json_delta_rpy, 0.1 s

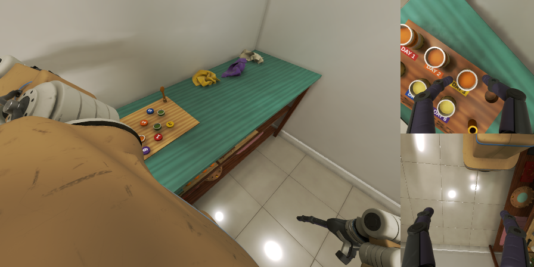R 407 -199 -23, 0 0 -100, 0 100 0, 126, tips 0 -74 146, 0 74 147. L -237 779 68, -22 20 -95, 67 74 0, 56, tips 0 37 146, 0 -36 147. Base. Head 48 51. Camera 67 60 596, 42 47 -78, 74 -67 0

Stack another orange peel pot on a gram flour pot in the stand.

{"left": {"position": {"x": 8.5, "y": -3.7, "z": 11.7}, "rotation": {"roll": -0.1, "pitch": 0.1, "yaw": 0.2}, "grip": 0.48}}
